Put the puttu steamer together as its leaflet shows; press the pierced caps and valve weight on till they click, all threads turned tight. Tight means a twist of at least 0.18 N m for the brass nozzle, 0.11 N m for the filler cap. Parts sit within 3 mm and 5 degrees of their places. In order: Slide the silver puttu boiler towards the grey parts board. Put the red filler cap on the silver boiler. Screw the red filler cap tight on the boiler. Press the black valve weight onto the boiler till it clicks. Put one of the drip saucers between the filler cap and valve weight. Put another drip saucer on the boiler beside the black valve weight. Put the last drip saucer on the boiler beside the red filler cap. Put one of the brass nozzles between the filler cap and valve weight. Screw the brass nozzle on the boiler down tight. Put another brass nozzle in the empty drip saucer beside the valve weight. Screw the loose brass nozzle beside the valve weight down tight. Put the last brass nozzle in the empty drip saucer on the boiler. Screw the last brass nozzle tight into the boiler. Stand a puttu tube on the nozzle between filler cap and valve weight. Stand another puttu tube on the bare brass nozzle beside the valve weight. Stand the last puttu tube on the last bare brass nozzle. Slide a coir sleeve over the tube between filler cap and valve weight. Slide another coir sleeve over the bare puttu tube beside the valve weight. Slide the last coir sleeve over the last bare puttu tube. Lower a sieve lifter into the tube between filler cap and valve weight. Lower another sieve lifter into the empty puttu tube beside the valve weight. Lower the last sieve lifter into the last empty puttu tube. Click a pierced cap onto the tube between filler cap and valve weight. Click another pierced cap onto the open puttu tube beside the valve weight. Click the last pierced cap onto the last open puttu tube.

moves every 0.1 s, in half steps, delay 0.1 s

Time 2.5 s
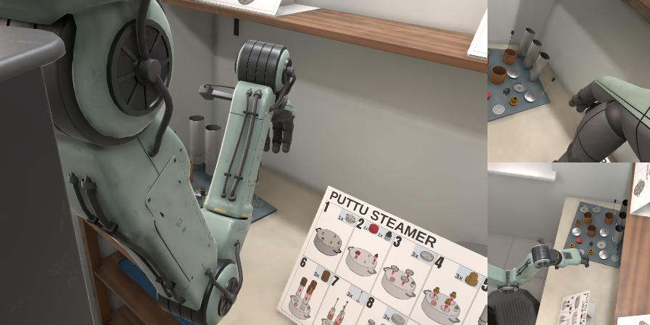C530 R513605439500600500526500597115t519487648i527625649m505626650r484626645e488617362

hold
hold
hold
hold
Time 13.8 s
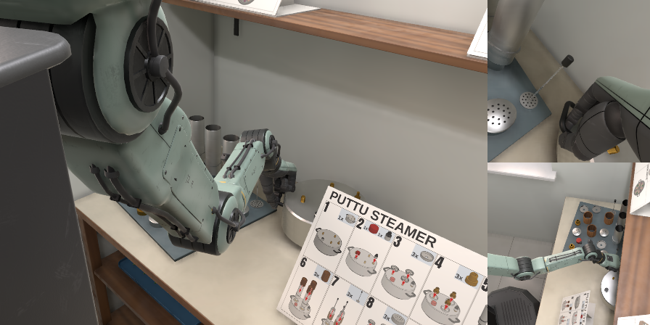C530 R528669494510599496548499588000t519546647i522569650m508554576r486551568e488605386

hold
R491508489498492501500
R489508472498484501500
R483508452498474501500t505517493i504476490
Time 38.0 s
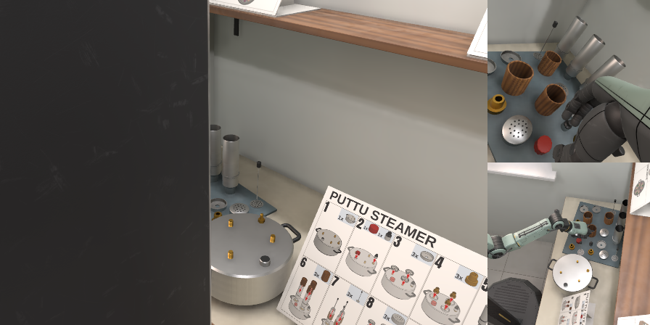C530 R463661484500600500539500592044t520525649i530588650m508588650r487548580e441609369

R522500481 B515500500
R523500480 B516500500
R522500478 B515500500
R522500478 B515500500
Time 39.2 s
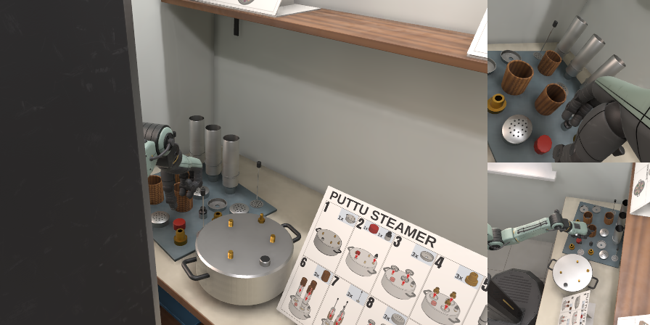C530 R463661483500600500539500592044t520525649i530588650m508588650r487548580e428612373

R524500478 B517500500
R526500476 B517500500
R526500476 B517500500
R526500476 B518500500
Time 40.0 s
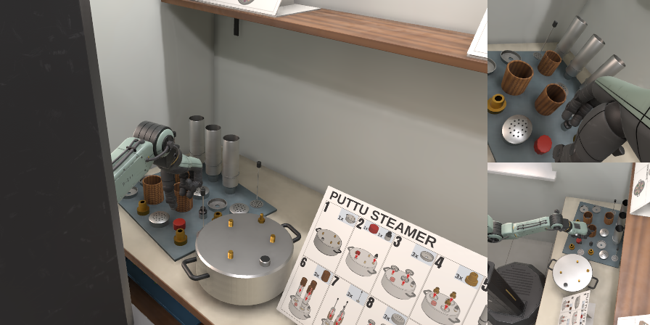C530 R463661484500600500539500592044t520525649i530588650m508588650r487548580e417613377

R526500476 B517500500
R524500478 B517500500
R524500478 B516500500
R524500478 B516500500
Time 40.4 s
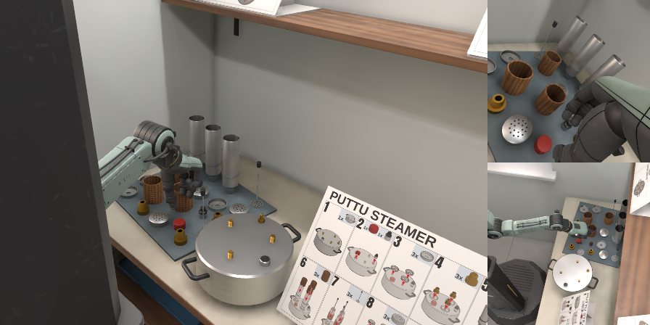C530 R463661484500600500539500592044t520525649i530588650m508588650r487548580e412614380

R524500478 B516500500
R523500480 B516500500
R521500480 B515500500
R522500478 B515500500
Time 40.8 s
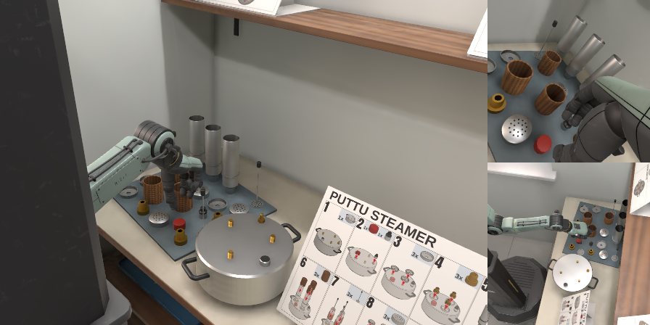C530 R463661483500600500539500592044t520525649i530588650m508588650r487548580e407614383

R522500478 B515500500
R523500480 B515500500
R521500480 B514500500
R519500482 B514500500
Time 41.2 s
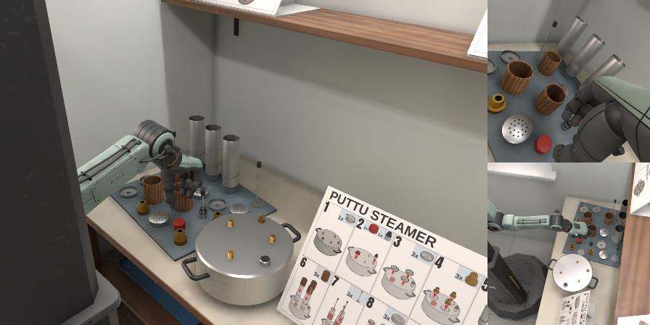C530 R463661484500600500539500592044t520525649i530588650m508588650r487548580e402614387

R519500482 B514500500
R519500482 B513500500
R518500483 B512500500
R518500483 B512500500
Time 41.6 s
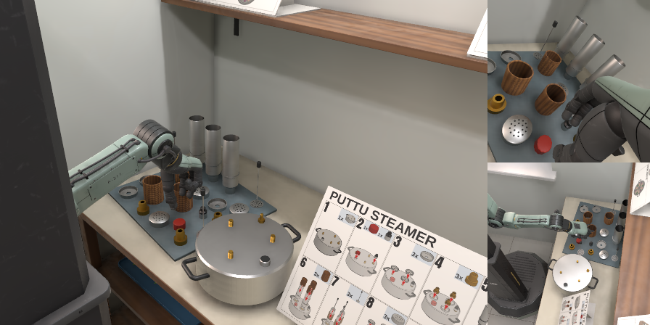C530 R463661484500600500539500592044t520525649i530588650m508588650r487548580e398614390

R517500485 B512500500
R517500485 B511500500
R516500487 B511500500
R514500486 B510500501
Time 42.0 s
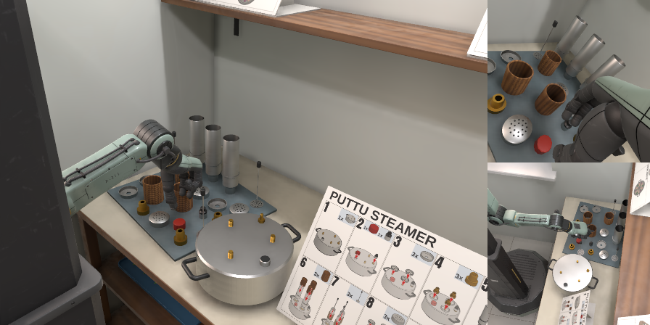C530 R463661484500600500539500592044t520525649i530588650m508588650r487548580e395614393

R514500486 B509500501
R513500487 B509500500
R512500489 B509500500
R511500491 B508500500
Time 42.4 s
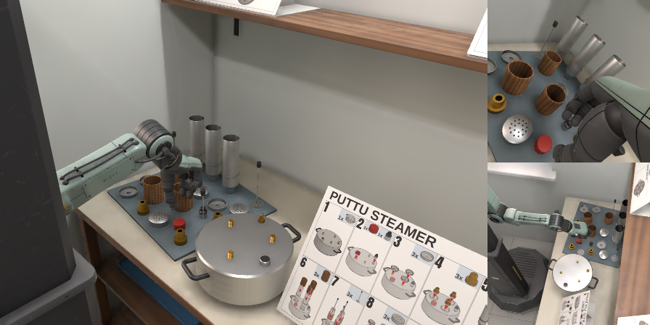C530 R463661484500600500539500592044t520525649i530588650m508588650r487548580e393614396

R509500489 B507500500
R509498489 B507500500
R508498491 B506500500
R509500494 B505500500
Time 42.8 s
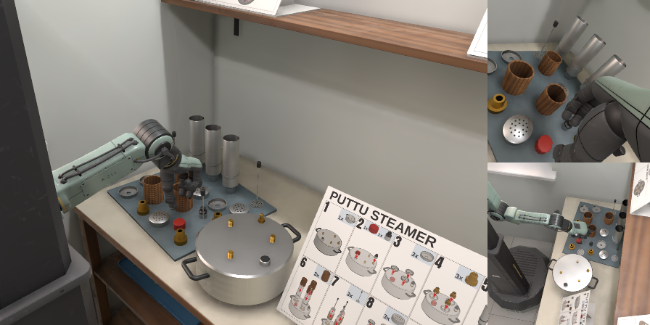C530 R462661484500600500539500592044t520525649i530588650m508588650r487548580e391614398

R509500494 B505500500
R506500494 B505500500
R503500495 B504500500
R503500495 B503500500
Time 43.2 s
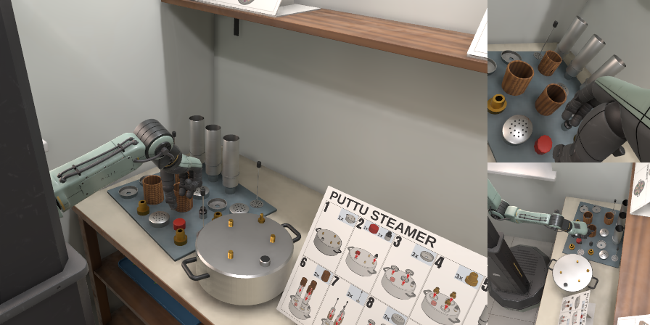C530 R462661484500600500539500592044t520525649i530588650m508588650r487548580e390614399

R505500496
B501500500
hold
R501498498
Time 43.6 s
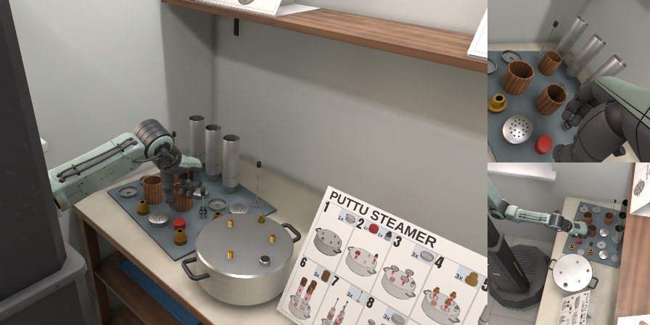C530 R463661484500600500539500592044t520525649i530588650m508588650r487548580e389614400

hold
hold
hold
E492500
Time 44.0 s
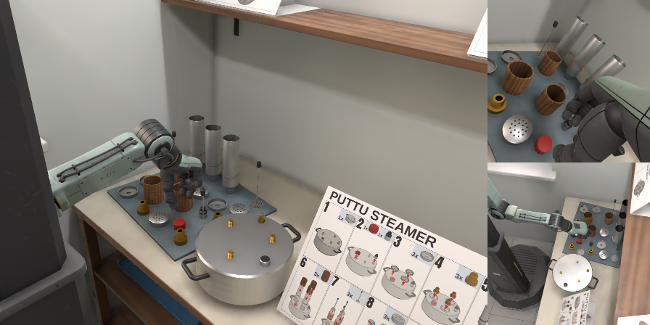C530 R463661484500600500539500592044t520525649i530588650m508588650r487548580e389614400

E470500
E440500
E408500
E380500
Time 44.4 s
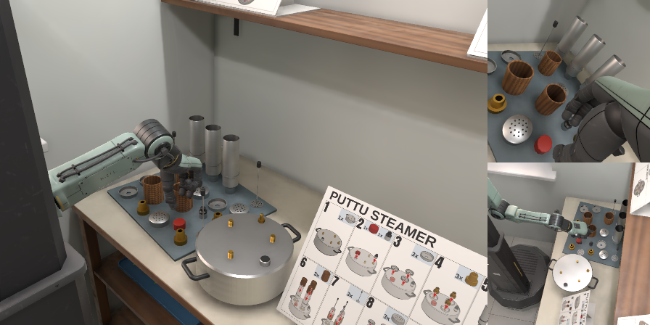C530 R463661484500600500539500592044t520525649i530588650m508588650r487548580e389614400

E362500
E355500
E359500
E374500
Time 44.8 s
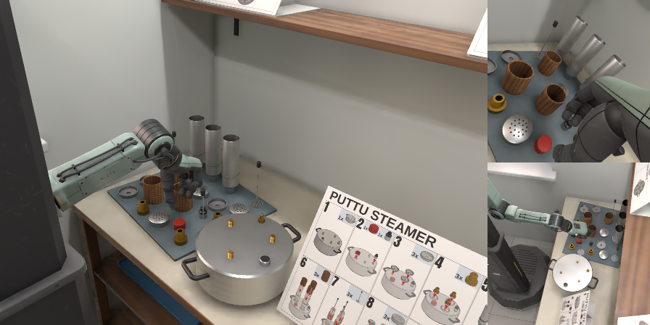C530 R463661484500600500539500592044t520525649i530588650m508588650r487548580e389614400

E399500
E433500
hold
hold
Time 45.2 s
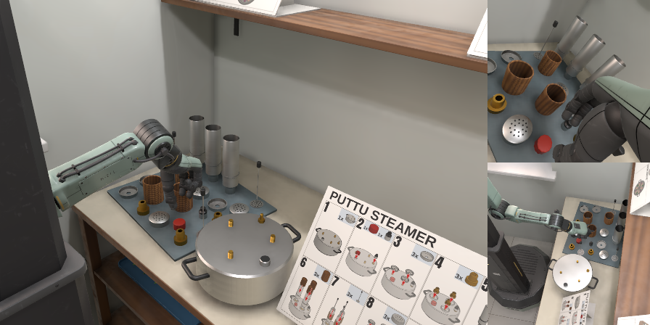C530 R463661483500600500539500592044t520525649i530588650m508588650r487548580e389614400

hold
hold
hold
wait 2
R497522500
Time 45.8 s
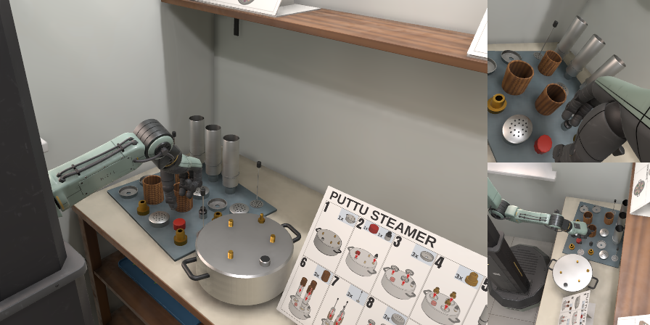C530 R463661484500600500539500592044t520525649i530588650m508588650r487548580e389614400

R494546499500498500500
R494552499
R497546500
R498528501
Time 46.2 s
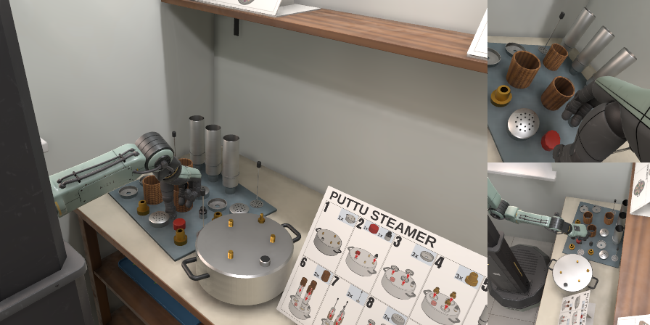C530 R462670483500600500538500593044t520525649i530588650m508588650r487548580e388614399

hold
hold
hold
R500526500
R502550499501500502500
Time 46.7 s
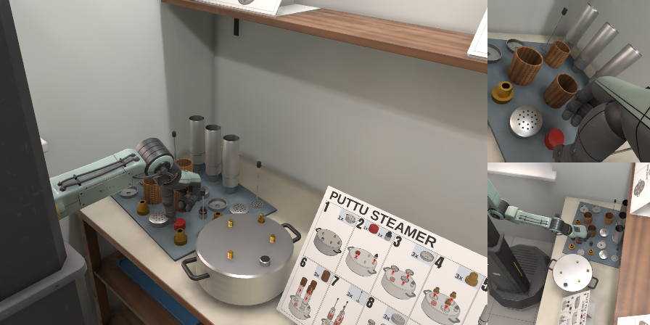C530 R462672484500600500538500593044t520525649i530588650m508588650r487548580e388614399

R502548499
R500532500
R498516501
hold
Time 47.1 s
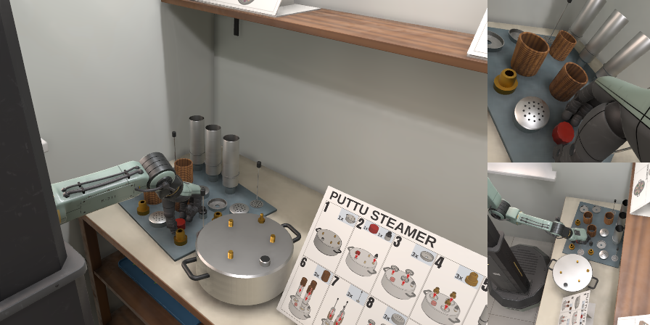C530 R462682484499600500538500593044t520525649i530588650m508588650r487548580e389614400

R499504498
Rt500499500
Rt500503500i501497500m500498500
R499504498500498500500t500506500i500494500m500494500
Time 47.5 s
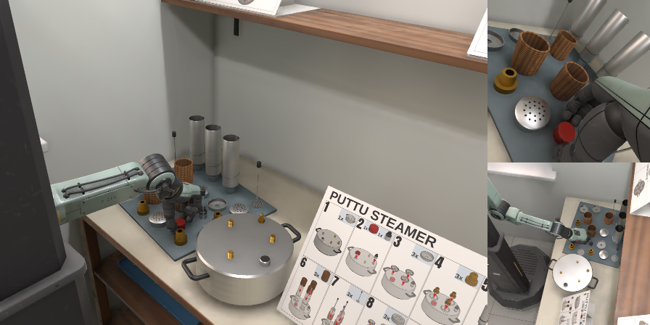C530 R462682484500600500538500593044t520525649i530587650m508588650r487548580e389614400

Rt500510500m500491500
Rt500506500i500493500m500495500
Rt500506500i500493500m500494500
Rt500506500
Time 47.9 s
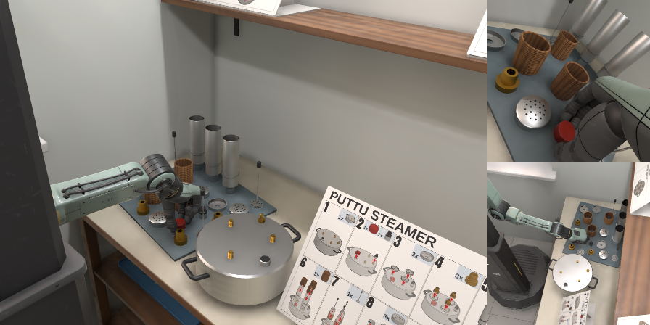C530 R462682483499600500537500593032t520530649i530581650m508580650r487548580e389614400

Rt500503499i500498499m500499499
Rt501517496i499493498m500495498r500500498
R500504500t502528491i498488496m500490495r500500496
R501490502t503533489i498485495m500487495
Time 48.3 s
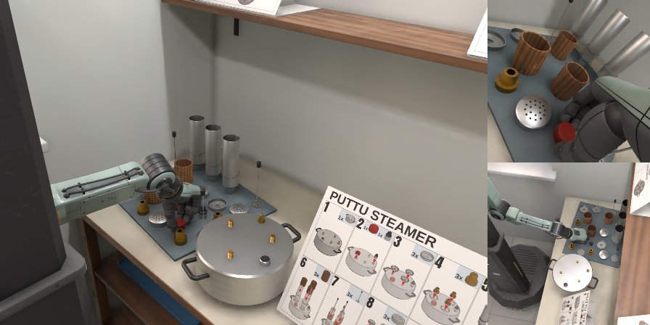C530 R462682483499600500537500593028t519530649i531577650m508577649r487548580e389614400

R500472500500496500500i498484495r500500496
R500446500500482500500i498483495m499487495r500500497
R500426497500468500500t504529491r500500497
R502414496500454500500t504526492i497485495m499488495r500501497
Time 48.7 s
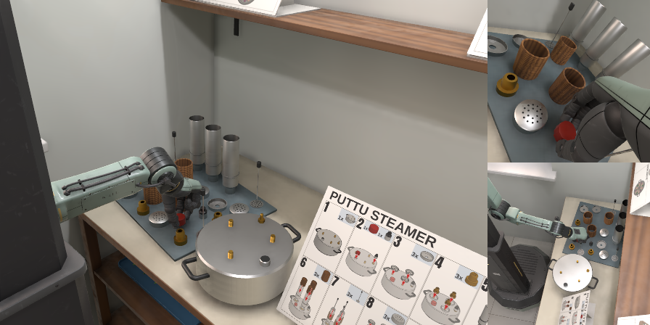C530 R462676483500600500531500595024t518534648i531577650m508577649r487549574e390614400

R504408492500444500500t504524493i497487496m500489496r500501497
R505410487498440501500t504521494i498489497m500491497r500501497
R509416479498438501500t504519495i498490497m500492497r500501497
R514430458500440503500t504518495m500493497r500501497
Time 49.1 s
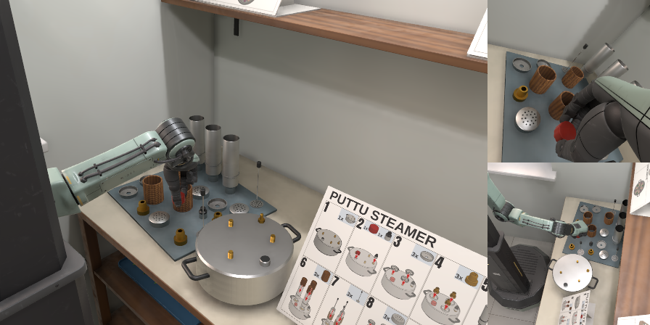C530 R462656482501600500492500600024t519533648i531577650m508576649r487550571e399612404

R519444437500442503500t503516496i498490497r500501498
R522468428498450504500t503515496m500494498r500501498
R522490431497460502500t502516496r500501499
R513500456498478501500t502517496
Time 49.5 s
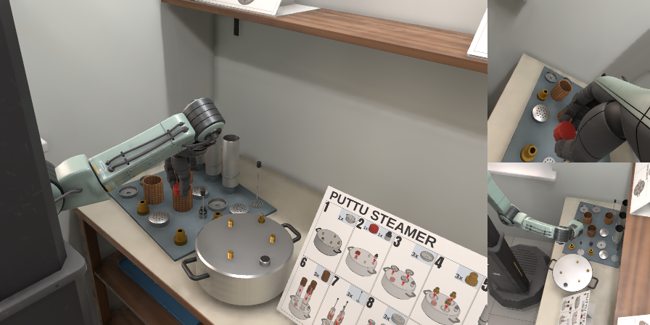C530 R466644470501600501452499588025t520533649i531577650m508576649r486551568e411608407

Rt502518495m499493497
R499500498
hold
R500500500498500501500t503520495i498489497
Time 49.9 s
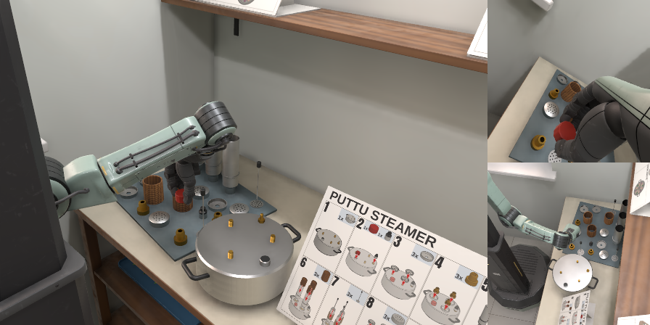C530 R468644464500600501444499583025t520533649i531577650m507576649r486551567e413607406

Rt503521494i498488496m500492497 B500500494
B500500483
B500500470
R502498499 B500500460
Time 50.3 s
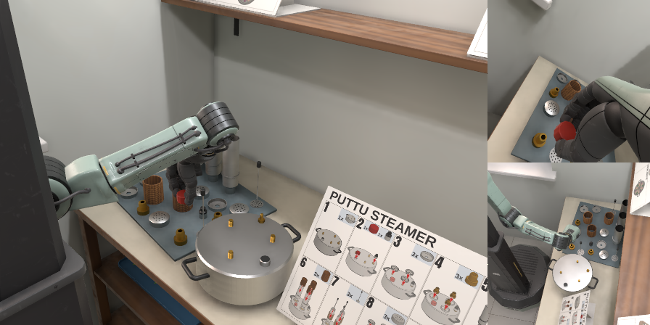C530 R470644462500600500445500584025t520533649i531577650m507576649r486552567e414607406

Rt503522494i498487497m500491497 B500500452
R500500497t503523493i498487496 B500500446
R500500497 B500500442
Rt503522494 B500500440
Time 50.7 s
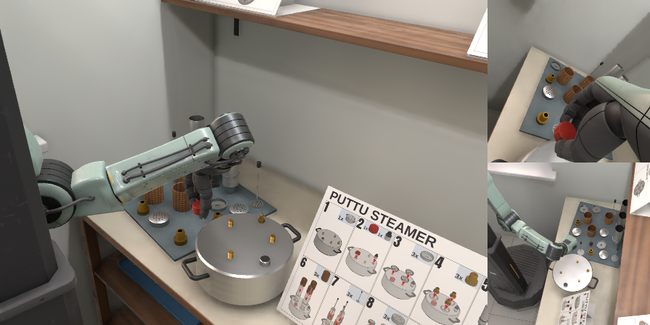C530 R482644450500600500458500591025t520533649i530577650m508576649r486552567e418607402

Rt502521494i499488496 B500500442
R500500500 B500500446
Rt502520495m500492497 B500500452
Ri498489497 B500500461
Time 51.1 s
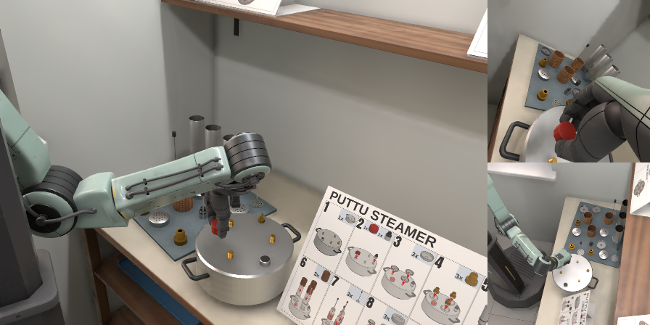C530 R493644433500600500475500597024t519533649i531577650m508576649r486552567e423607397

R499500502 B500500472
Rt503520495m500493497 B500500483
R498500503t503518495i498490497
hold
